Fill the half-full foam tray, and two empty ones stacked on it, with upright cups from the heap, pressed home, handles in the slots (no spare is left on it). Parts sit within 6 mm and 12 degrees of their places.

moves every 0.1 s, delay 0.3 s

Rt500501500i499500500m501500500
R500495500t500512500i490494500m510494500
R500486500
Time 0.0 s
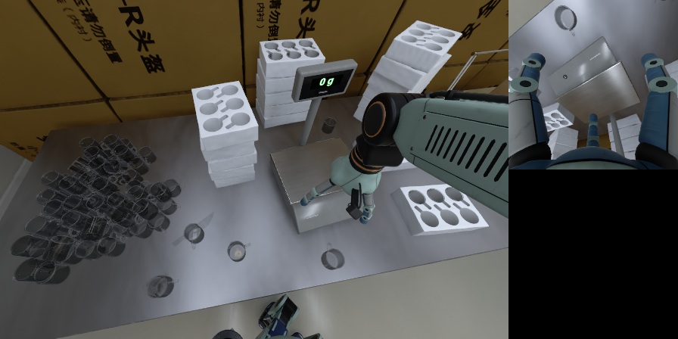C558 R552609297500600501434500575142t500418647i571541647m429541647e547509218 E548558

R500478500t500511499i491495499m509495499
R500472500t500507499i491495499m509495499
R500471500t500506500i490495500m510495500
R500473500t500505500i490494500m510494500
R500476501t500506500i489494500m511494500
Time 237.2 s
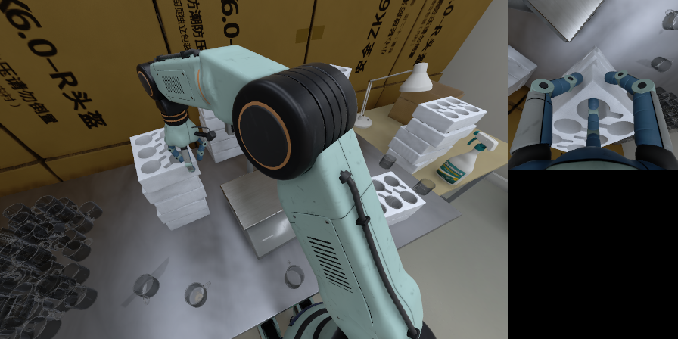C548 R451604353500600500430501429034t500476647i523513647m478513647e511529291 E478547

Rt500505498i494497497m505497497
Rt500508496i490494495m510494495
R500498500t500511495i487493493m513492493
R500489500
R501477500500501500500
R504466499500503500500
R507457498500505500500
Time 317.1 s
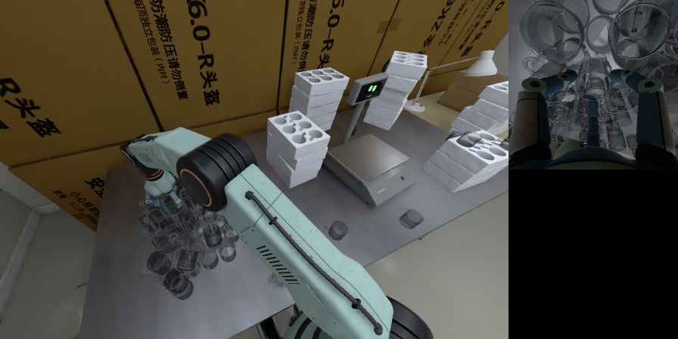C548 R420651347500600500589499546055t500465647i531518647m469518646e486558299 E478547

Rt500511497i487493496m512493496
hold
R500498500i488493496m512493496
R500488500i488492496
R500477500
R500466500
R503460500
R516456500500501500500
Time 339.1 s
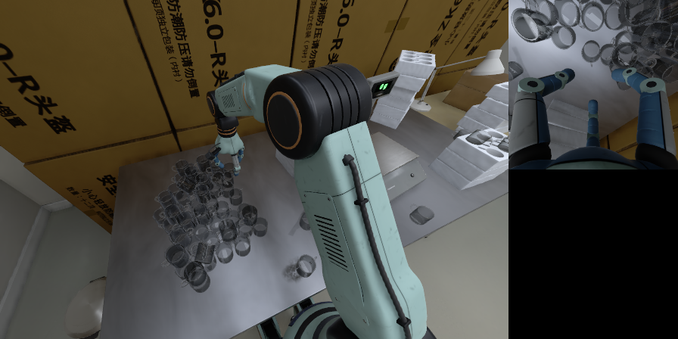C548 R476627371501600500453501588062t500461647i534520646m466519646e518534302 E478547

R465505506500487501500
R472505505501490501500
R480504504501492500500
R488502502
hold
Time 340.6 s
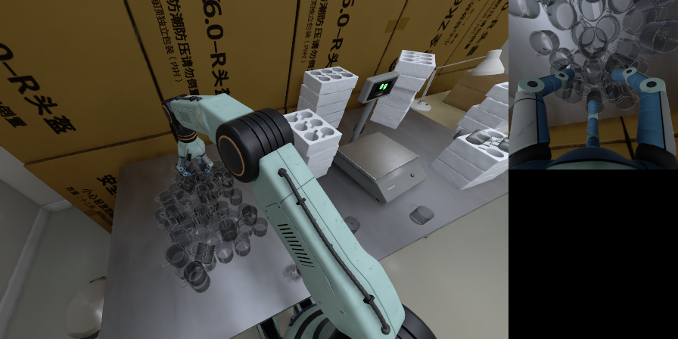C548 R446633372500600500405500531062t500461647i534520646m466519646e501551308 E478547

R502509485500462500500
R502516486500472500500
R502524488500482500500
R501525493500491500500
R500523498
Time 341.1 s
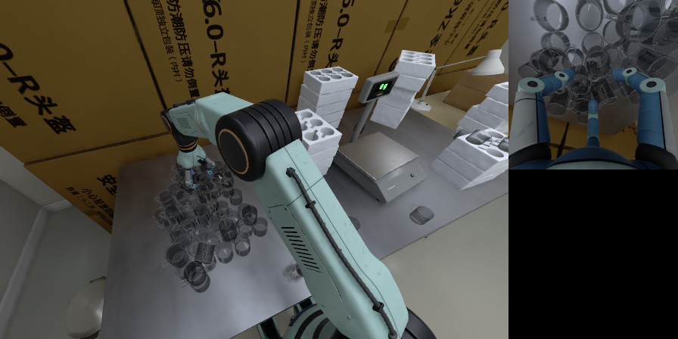C548 R447637364500600500409500458062t500461647i534520646m466519646e502545304 E478547

R500519500
R500512500
R500506500
hold
hold
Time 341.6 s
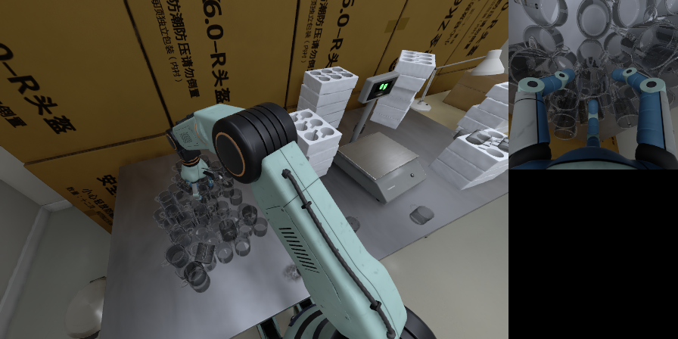C548 R447649360500600500418500443062t500461647i534520646m466519646e500547304 E478547

Rt500505500i496498500m504498500
hold
Rt500505500i496497500
Rt500505500i496497500m504498500
Rt500502500i498499500m502499500
Rt500506498i493496498m507496498
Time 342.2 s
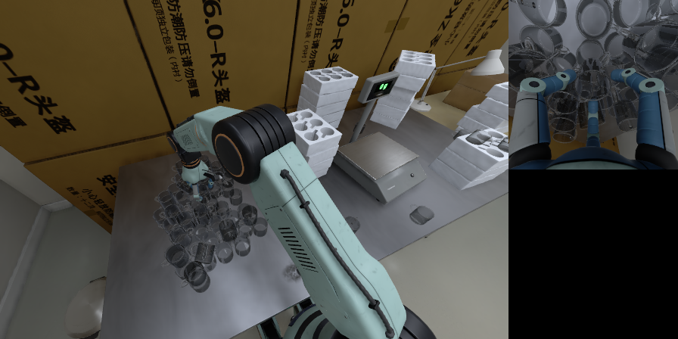C548 R447651360500600500418500443057t500464647i532519646m468518646e500548305 E478547

Rt500509497i488493496m511493497
Rt500510497i487492496m513492496
R500498500
R500489500i488493496m512493496
R500477500
R501465500
R504457500500502500500
R517458500499507500500
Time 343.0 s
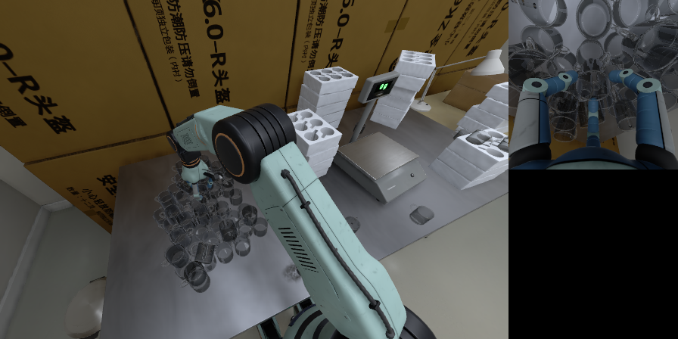C548 R447649360500600500418500443053t500466647i530517646m470517646e500547304 E478547

R534461500499513499500
R550471499500519499500
R559483499500523500500
R562488499500525500500
R563490500500525499500
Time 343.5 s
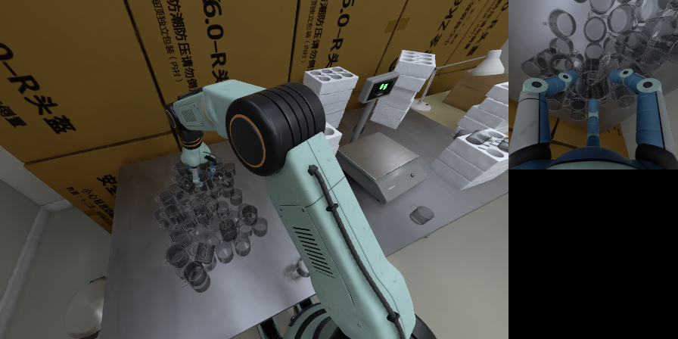C548 R455628360500600500412500453053t500466647i530517646m470517646e509536299 E478547

R563490500499526499500
R565490499499526499500
R565490499500526499500
R565490499500526499500
R564490500499525499500
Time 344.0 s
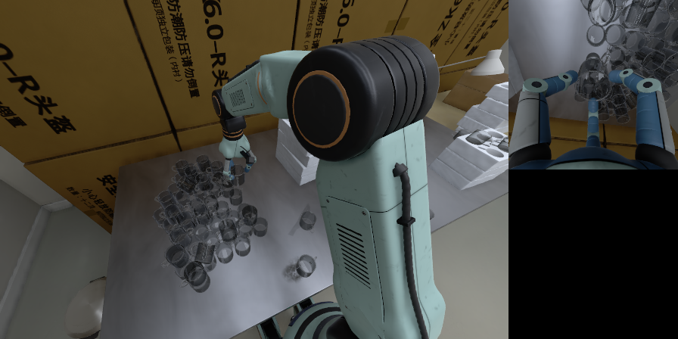C548 R488620360499600500400499497053t500466647i530517646m470517646e527522291 E478547

R563491500499525499500
R563491500500525499500
R564491499500525499500
R565490499500526499500
R564491499500526499500
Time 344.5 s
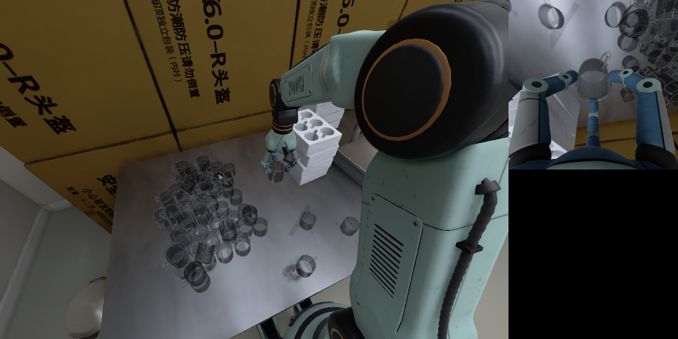C548 R523615359499600500410499544053t500466647i530517646m470517646e539516283 E478547

R565491500500526499500
R564491500499525499500
R565491500499525499500
R565491500500526498500
R564491500500525498500
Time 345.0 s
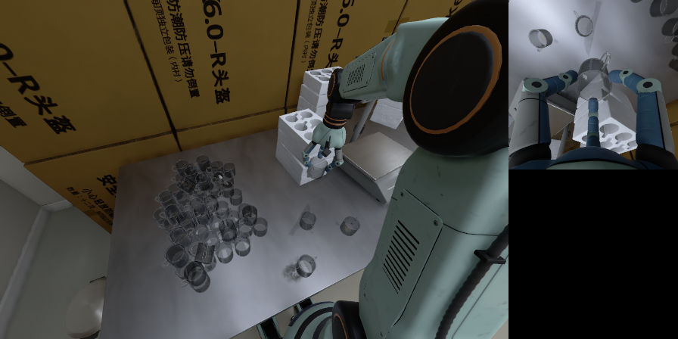C548 R558610359499600501441499580053t500466647i530517646m470517646e547514280 E478547

R565490500500525499500
R565491500500526499500
R565491499499526499500
R565491499499526499500i487494496m511492496
R565491500500525499500
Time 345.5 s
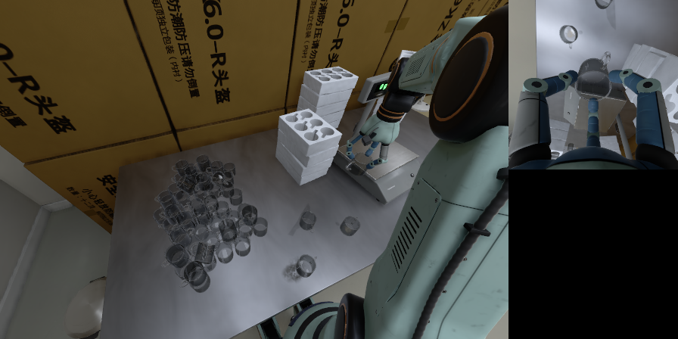C548 R593605358499600500484500599053t500466647i530517646m470517646e557516284 E478547

R563492500500525499500
R562492499500525499500
R557492499500522499500
R553493499500521499500
R544494500500518499500
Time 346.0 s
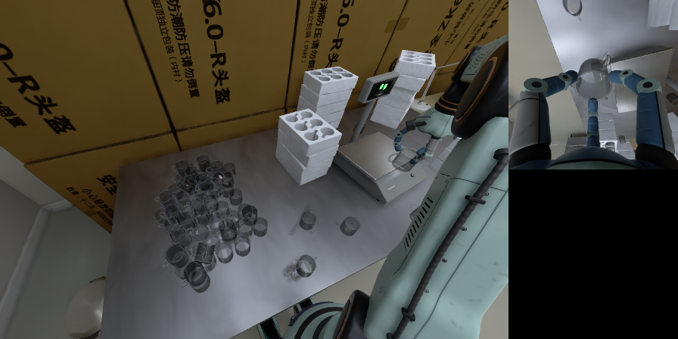C548 R628599358499600500533501594053t500466647i529518646m470517646e574524293 E478547

R537495500500515499500
R530496499500512499500
R523497499500509499500
R512498500
hold
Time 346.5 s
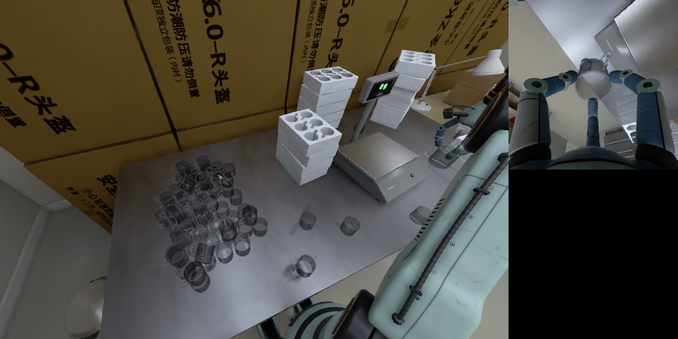C548 R655596358499600500565501576053t500466647i529518646m469517646e592537298 E478547

hold
hold
Ri489493496m512494496
B500498500
B500495500
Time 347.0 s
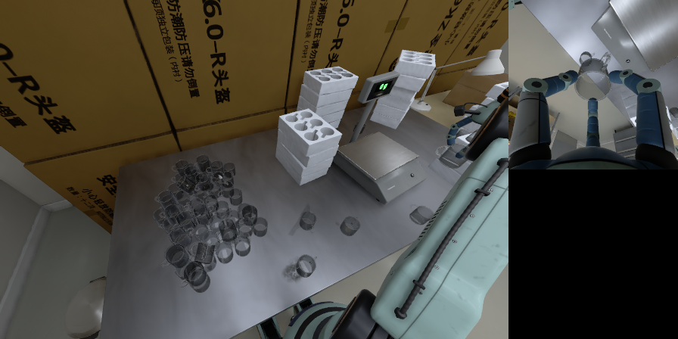C548 R661595357500600500571500571053t500466647i529518646m469517646e597542300 E478547

B500492500
B500488500
B500485500
B500482500
B500479500
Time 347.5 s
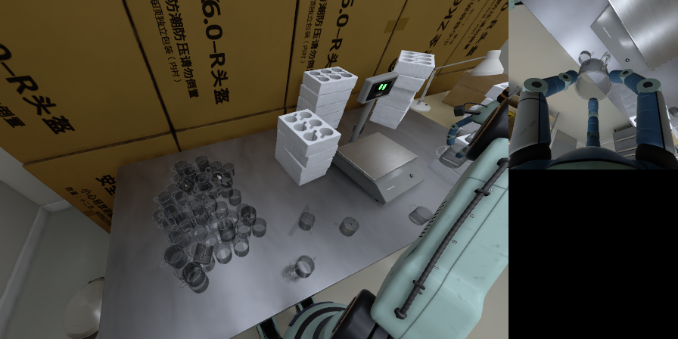C548 R661595357500600500571500571053t500466647i530517646m470517646e597541300 E478547

B500476500
B500474500
B500471500
B500469500
B501467500
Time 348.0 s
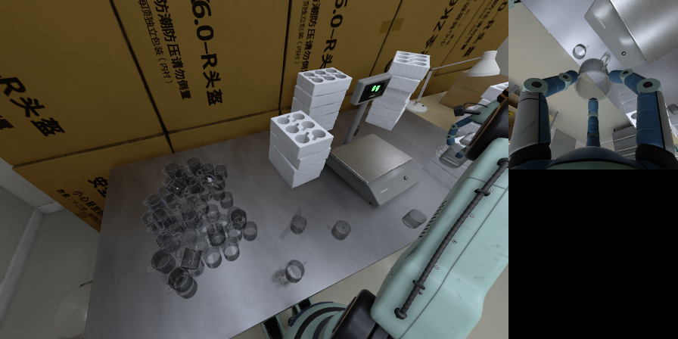C548 R661595357500600500571500571053t500466647i530517646m470517646e597541300 E478547

B501465500
B500463500
B500463500
B500462500
B500462500
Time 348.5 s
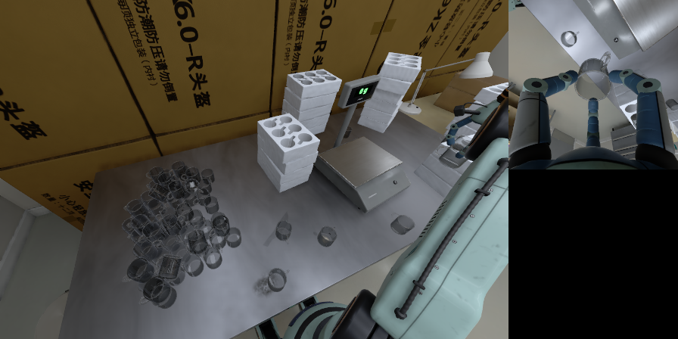C548 R661595357500600500571500571053t500466647i530517646m470517646e597541300 E478547

B500461500
B500461500
B500461500
B501462500
B501463500
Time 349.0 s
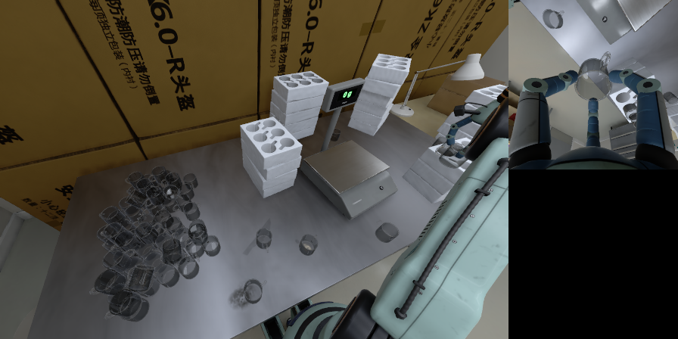C548 R661595357500600500571500571053t500466647i530517646m470517646e597541299 E478547

B500465500
B500466500
B500467500
B500470500
B500472500
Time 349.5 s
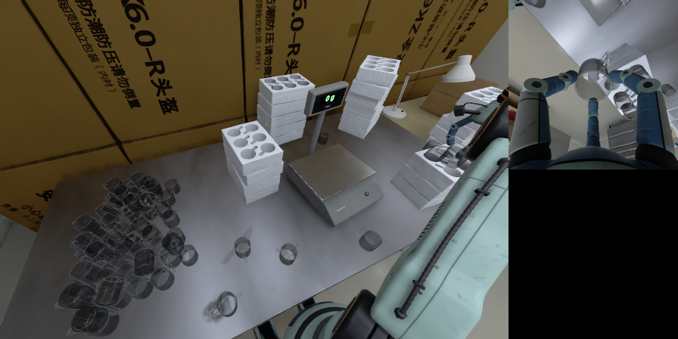C548 R661595357500600500571500571053t500466647i530517646m470517646e597542299 E478547

B500475500
B500476500
B500480500
B500482500
B500486500
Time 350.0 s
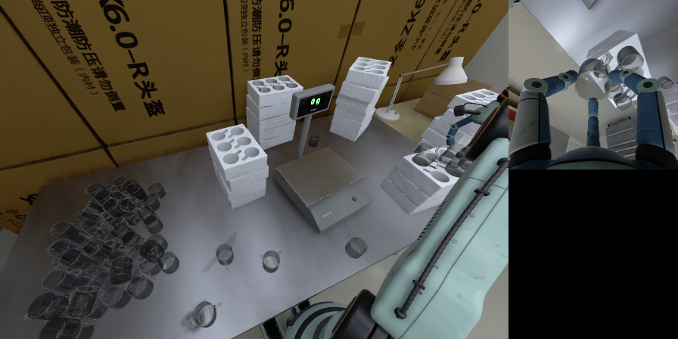C548 R661595357500600500571500571053t500466647i530517646m470517646e597541300 E478547

B500489500
B500493500
B500496500
hold
hold
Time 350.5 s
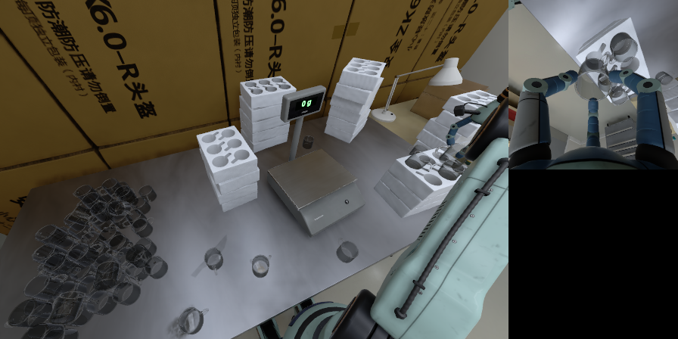C548 R661595357500600500571500571053t500466647i530517646m470517646e597542299 E478547

hold
R501509500
R503519500
R503527500500501500500
R502531499i488494496m511492496
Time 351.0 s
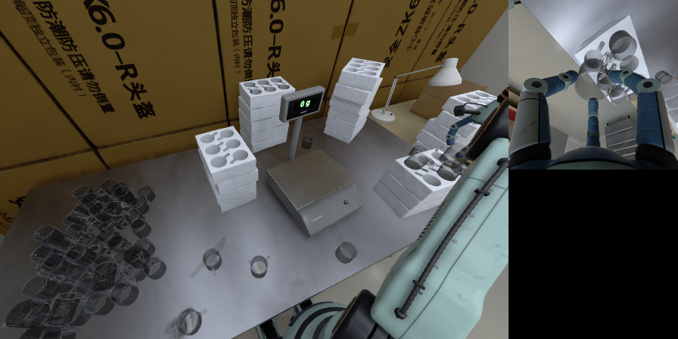C548 R661595357500600500571500571053t500466647i530517646m470517646e597541300 E478547

R500531499
R500530500
R500524500
R500520500
R499514500
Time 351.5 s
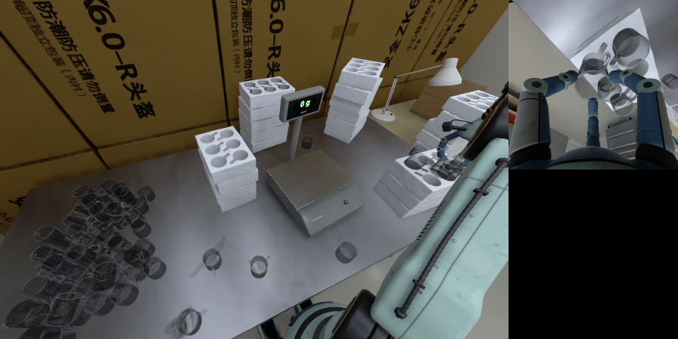C548 R662609357500600500571500570052t500466647i529518646m470517646e597542300 E478547

R500509500
R500505500
hold
hold
Rt500507498i492495498m509495498
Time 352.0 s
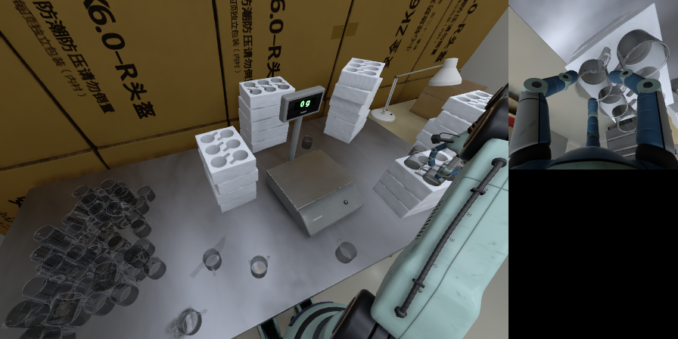C548 R662619357500600500571500570052t500466647i529518646m470517646e598543301 E478547

Rt500502499i497498499m503498499
Rt500499500i501501500m499500500
Rt500497500i503502500m497501500
Rt500496500i503502500m497502500
Rt500497500
R500499500t500498500m500501500
Ri501500500
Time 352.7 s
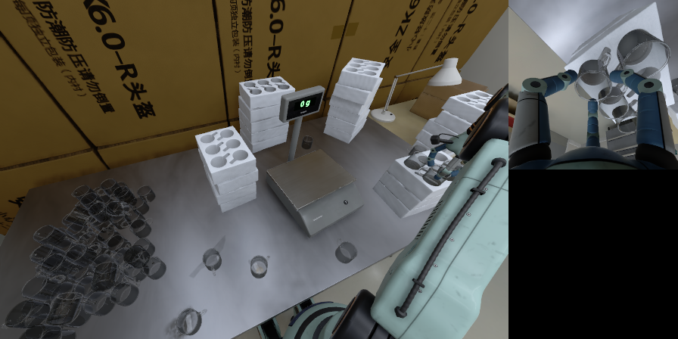C548 R662620357500600500571500570056t500464647i531519646m468518646e598543301 E478547

Rm500501500
Ri501500500
hold
R500499500
R500496500
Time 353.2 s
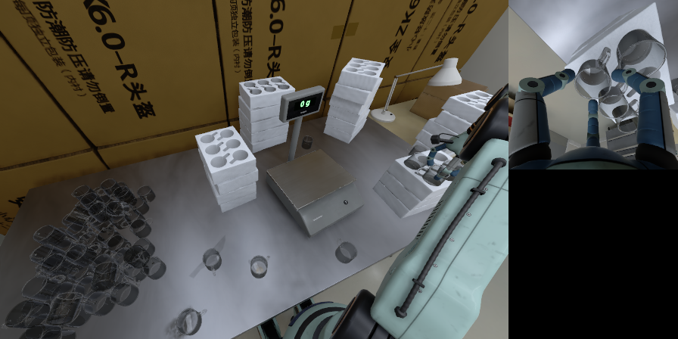C548 R662619357500600500571500570061t500461647i533520646m466519646e598543301 E478547

R500487500
R498477500
R487473499500495500500
R472475498500488500500
R454483496500479500500
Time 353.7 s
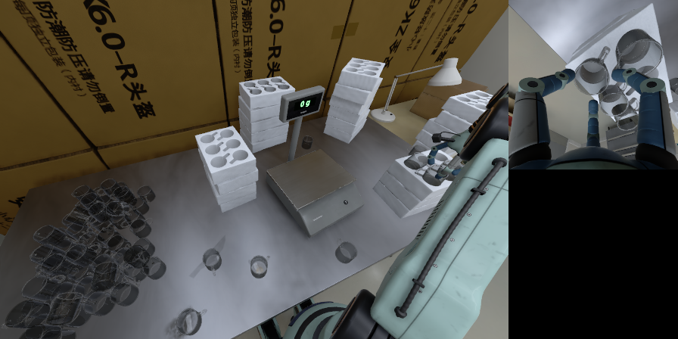C548 R662617357500600500571500570062t500461647i534520646m466520646e597543301 E478547

R441491495500473500500
R436496495500472501500
R434498495499471501500
R435498495499471501500
R434498495500470501500
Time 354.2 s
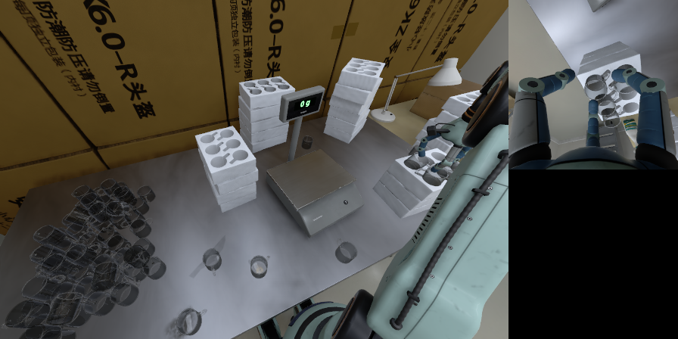C548 R644606356501600500549499587062t500461647i534520646m466520646e583529295 E478547

R435498495500471501500
R435498495499471501500
R435498495499471501500
R434498495500471501500
R435498495500471501500
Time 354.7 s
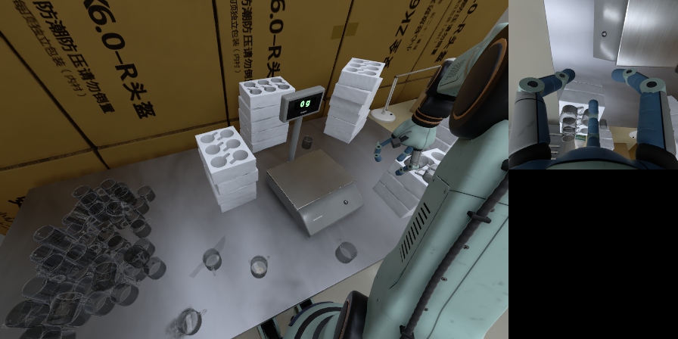C548 R607605353501600501495499600062t500461647i534520646m466520646e561517284 E478547

R434498495499470501500
R434498496499470501500
R433498496500470502500
R434498495500471502500
R433498495499470501500
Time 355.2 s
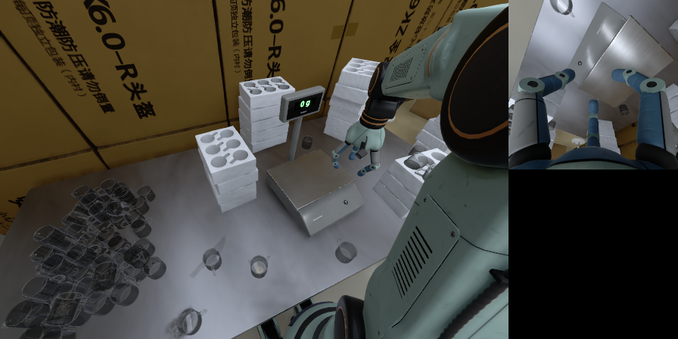C548 R572605350501600500443501582062t500461647i534520646m466520646e548512272 E478547

R434498496499471501500
R434498496499471502500
R433499496500470502500
R434499496500471501500
R433499496500471501500
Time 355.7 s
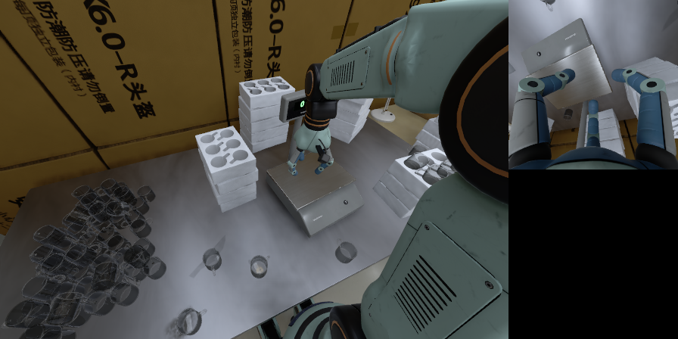C548 R535604347501600500408501538062t500461647i534520646m466520646e543510266 E478547

R432499496499470501500
R432499496499470501500
R432500496499471502500
R433502495500471502500
R432504495500470501500
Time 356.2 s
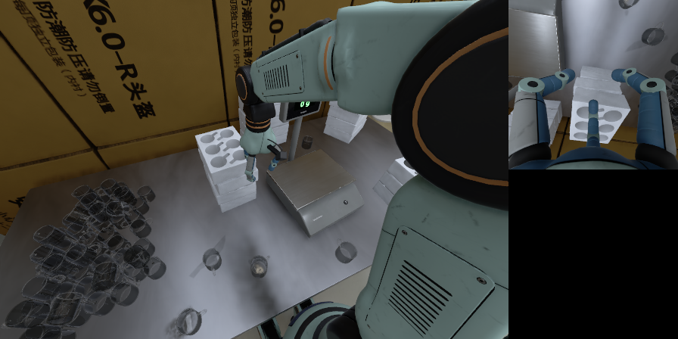C548 R499603344501600500401501483062t500461647i534520646m466520646e537512272 E478547

R433508496500470501500
R435514496499472501500
R436520496499472501500
R438526496500473501500
R441533496500474502500
